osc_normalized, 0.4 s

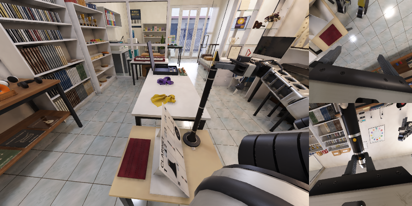R 320 -561 537, 69 72 7, -72 69 0, 24. L 334 171 529, 0 0 -100, 0 100 0, 110. Base. Camera 109 -52 655, 66 -50 -56, -60 -80 0

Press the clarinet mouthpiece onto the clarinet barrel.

[-0.001, 0.003, 0.055, 0.005, -0.015, 0.001, 0.98, 0.000, 0.000, 0.000, 0.000, 0.000, 0.000, -1.00, 0.000, 0.000, 0.000]
